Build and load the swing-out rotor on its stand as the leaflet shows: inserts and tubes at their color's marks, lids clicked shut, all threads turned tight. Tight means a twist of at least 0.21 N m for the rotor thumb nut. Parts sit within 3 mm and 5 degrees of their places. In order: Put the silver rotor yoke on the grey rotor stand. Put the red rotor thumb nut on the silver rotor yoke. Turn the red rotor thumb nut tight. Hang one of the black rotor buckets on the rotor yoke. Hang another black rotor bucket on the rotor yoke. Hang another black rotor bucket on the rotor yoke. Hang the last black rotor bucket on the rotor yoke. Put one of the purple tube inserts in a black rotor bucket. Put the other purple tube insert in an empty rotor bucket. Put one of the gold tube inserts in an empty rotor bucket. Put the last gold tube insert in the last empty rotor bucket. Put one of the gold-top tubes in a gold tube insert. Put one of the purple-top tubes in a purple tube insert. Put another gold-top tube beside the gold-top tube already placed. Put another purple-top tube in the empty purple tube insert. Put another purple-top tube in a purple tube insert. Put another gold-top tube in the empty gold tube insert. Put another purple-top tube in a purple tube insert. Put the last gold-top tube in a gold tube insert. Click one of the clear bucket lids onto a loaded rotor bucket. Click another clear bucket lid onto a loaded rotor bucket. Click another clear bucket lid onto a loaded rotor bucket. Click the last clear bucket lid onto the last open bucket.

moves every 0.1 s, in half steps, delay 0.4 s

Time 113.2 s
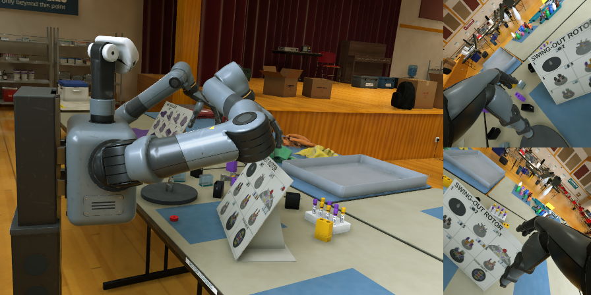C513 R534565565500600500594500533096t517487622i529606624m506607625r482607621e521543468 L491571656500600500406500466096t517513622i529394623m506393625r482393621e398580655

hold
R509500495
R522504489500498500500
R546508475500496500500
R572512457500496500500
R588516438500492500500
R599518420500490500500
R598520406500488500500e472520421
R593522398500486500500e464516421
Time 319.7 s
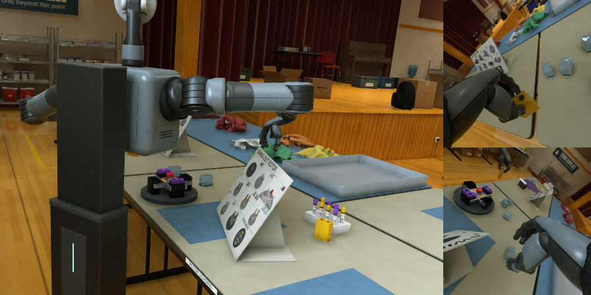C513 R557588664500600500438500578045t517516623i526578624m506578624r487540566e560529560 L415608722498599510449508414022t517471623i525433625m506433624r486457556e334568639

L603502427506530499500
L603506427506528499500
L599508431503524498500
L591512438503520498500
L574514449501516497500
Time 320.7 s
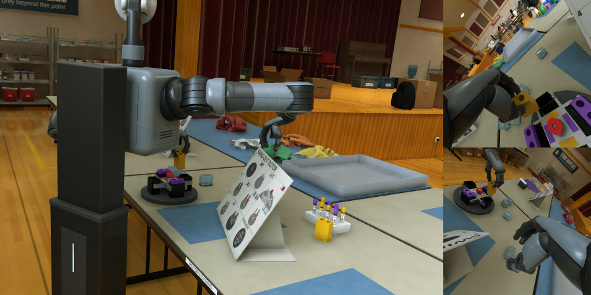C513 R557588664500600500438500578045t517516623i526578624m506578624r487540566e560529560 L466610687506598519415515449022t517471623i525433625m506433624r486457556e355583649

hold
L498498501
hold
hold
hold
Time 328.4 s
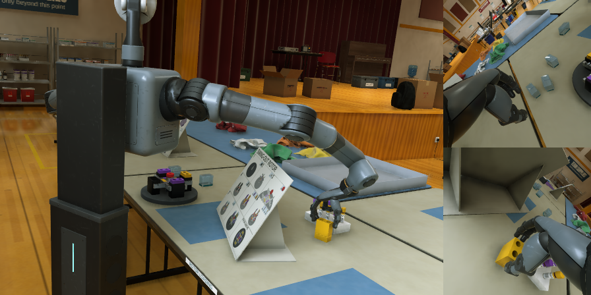C513 R603636595500600501428499570057t517510623i527584624m506584624r487540566e559545541 L429604737499600500415500448039t517481624i526425625m506425624r487460566e347561660

Rt504541487i498479496m500481494
R500490500t504538487r500500497
R498478501t504540486i498476495m500477494r500500497
R500458500
R499442498r500500497
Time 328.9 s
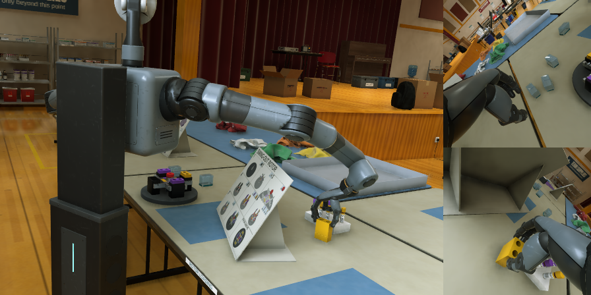C513 R603636595500600501428499570045t517518623i526579624m506579624r487541564e559545541 L429604737499600500415500448039t517481624i526425625m506425624r487460566e347561660

R499442498t505541485m500478493
R500454500
R500472500t506539487i498479496m500480494r500501498
R500486500
R500494500t505537488r500501498
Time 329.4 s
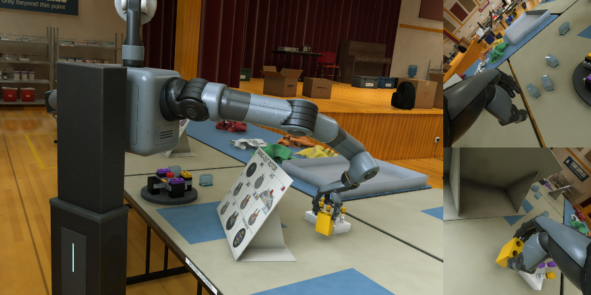C513 R603628595500600501428499570044t516518624i526578624m506578625r487541561e559539537 L429604737499600500415500448039t517481624i526425625m506425624r487460566e347561660

Ri498480496m500481494r500501499
Rt504536489r500501499
Rt504535489m500482495
R500498500e503492505
R500490500e501484506 L500492500e499490498
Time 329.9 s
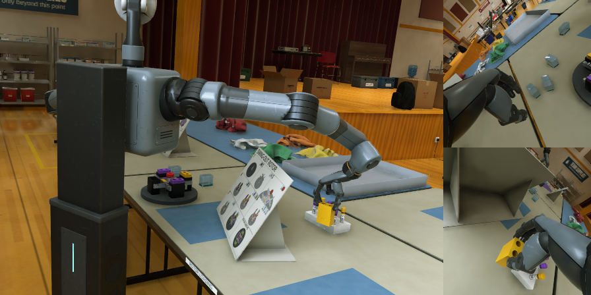C513 R603621595500600501428499570044t517518624i526578625m506578625r487542558e558536535 L429604737499600500415500448039t517481624i526425625m506425624r487460566e347561660

R500474500e501474502 L500476500e499476498
R500460500e500462500 L500460500e497462499
R499450498e499456498 L499448498e498456501
R499450498e499456498 L499450498e498456501
R499460498e500462500 L500460500e500462500
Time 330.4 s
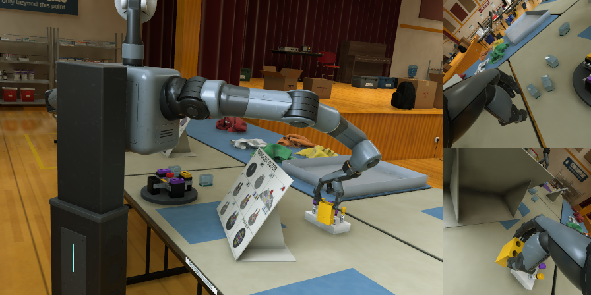C513 R603619595500600501428499570044t517518624i526578625m506578625r486543557e558534536 L429602737499600500415500448039t517481624i526425625m506425624r487460566e347560660

R500462500e500464500 L500462500e500464500
R501464502e500466500 L500464500e499464498
R500462500e500464500 L500464500e499462498
R499466498e501464502 L500466500e502462499
R498476501e500470504 L500476500e501468497
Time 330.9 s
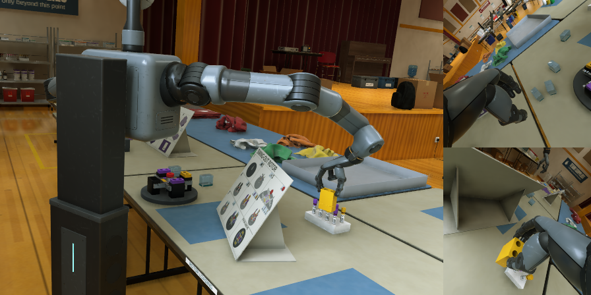C513 R603607595500600501428499570044t517518624i526578625m506578625r486543557e558523535 L429590737499600500415500448039t517481624i526425625m506425624r487460566e347549660

hold
hold
hold
hold
R499496498
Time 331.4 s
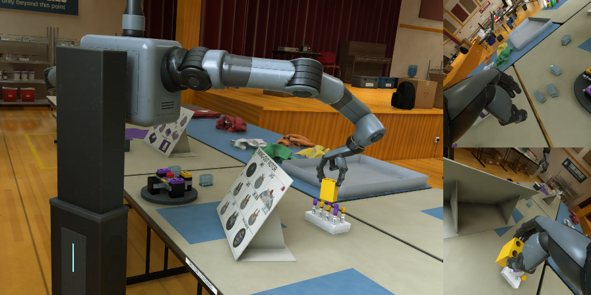C513 R603599595500600501428499570044t517518624i526578625m506578625r486543557e558513535 L429582737499600500414500448039t517481624i526425625m506425624r487460566e347539660

B500500503
B500500516
B500500534
R499498505 L494502501 B500500550
L492502502 B500500554
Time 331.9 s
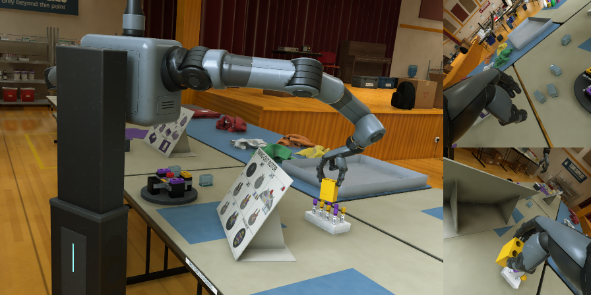C513 R603599595500600501428499570044t517518624i526578625m506578625r486543557e558513536 L429582737499600500415500448039t517481624i526425625m506425624r487460566e347539660

R496496505499498498500 B500500545
R499498498 B500500528
hold
R507502491 L510496497
hold
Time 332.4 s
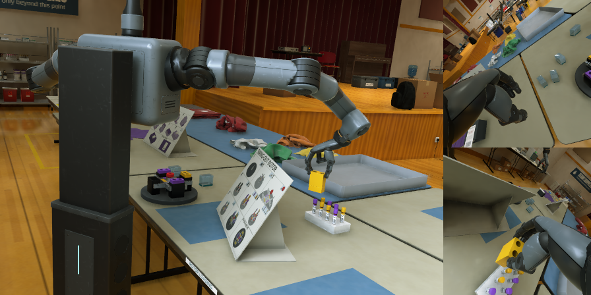C513 R596599621500600501419499558044t517518624i526578625m506578625r486543557e561513552 L403582735499600500423500436039t517481624i526425625m506425624r487460566e335539648

hold
hold
hold
hold
hold
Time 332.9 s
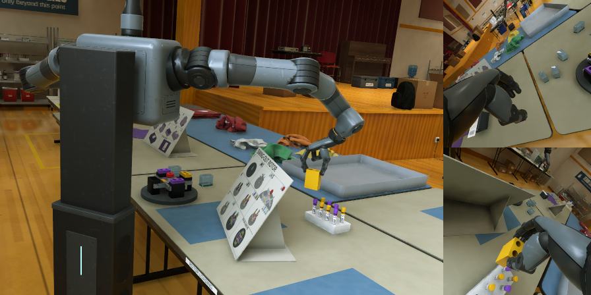C513 R595599625500600501417500556044t517518624i526578625m506578625r486543557e561513559 L399582734499600500425500434039t517481624i526426625m506425624r487460566e331539644

hold
hold
R493488504
R484476512
R462474530
